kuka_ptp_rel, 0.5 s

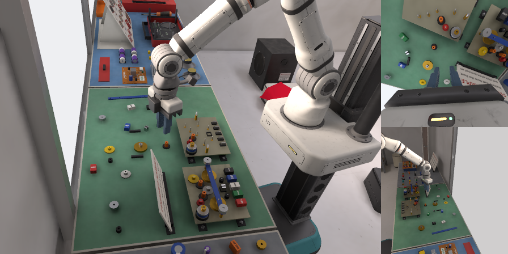R joints 1 31 99 0 50 -17, 603 -14 139, -1 0 -100, -28 96 0, 25. Torso joints 531. Base. Camera 852 659 730, -35 -69 -63, -92 37 10

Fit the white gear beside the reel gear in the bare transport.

PTP_REL {A1 -2.67, A2 15.40, A3 -23.77, A4 0.17, A5 8.32, A6 11.97}
